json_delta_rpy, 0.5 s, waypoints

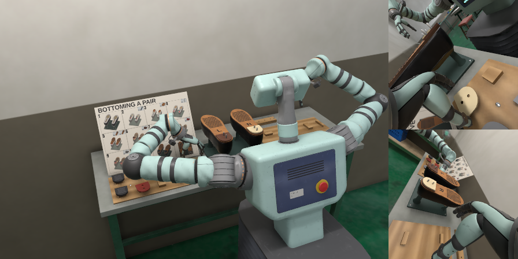R 437 -224 228, 0 0 -100, 57 82 0, 81, tips 12 -10 103, 18 88 104, 3 89 105. L 476 223 45, 0 0 -100, 9 100 0, 69, tips 12 2 105, 18 -80 106, 3 -80 105. Base. Camera -710 601 913, 82 -27 -51, -33 -94 -4

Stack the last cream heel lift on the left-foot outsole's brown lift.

{"right": {"position": {"x": -0.1, "y": 0.0, "z": 0.0}, "thumb": {"thumb_x": 0.1, "thumb_y": 0.0, "thumb_z": 0.0}, "middle": {"middle_x": -0.1, "middle_y": 0.0, "middle_z": 0.0}}, "left": {"position": {"x": 1.0, "y": -1.9, "z": -24.7}, "rotation": {"roll": 0.2, "pitch": -0.3, "yaw": 0.5}, "thumb": {"thumb_x": 0.0, "thumb_y": -0.1, "thumb_z": 0.0}, "index": {"index_x": -0.1, "index_y": -0.8, "index_z": -0.1}, "middle": {"middle_x": 0.0, "middle_y": 0.2, "middle_z": 0.0}}, "base": {"forward": 0.0, "left": 0.1, "turn_left": 0.0}}
